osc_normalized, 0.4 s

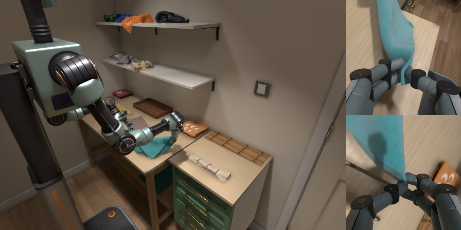R 561 -162 123, 33 43 -84, 66 54 53, 0, tips 0 -2 142, 12 8 146, -12 2 143. L 382 85 124, 14 -66 -74, -93 -34 12, 0, tips 0 7 143, 12 -6 145, -12 -6 145. Base. Camera -109 -893 816, 59 65 -48, 73 -68 -3

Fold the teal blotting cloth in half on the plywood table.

[0.123, 0.091, -0.121, 0.000, 0.000, 0.000, 1.00, 0.000, 0.000, 0.000, 0.000, 0.000, 0.000, 0.000, 0.000, 0.000, 0.123, 0.086, -0.121, 0.073, -0.037, 0.017, 1.00, 0.000, 0.000, 0.000, 0.000, 0.000, 0.000, 0.000, 0.000, 0.000, 0.000, 0.000, 0.000]
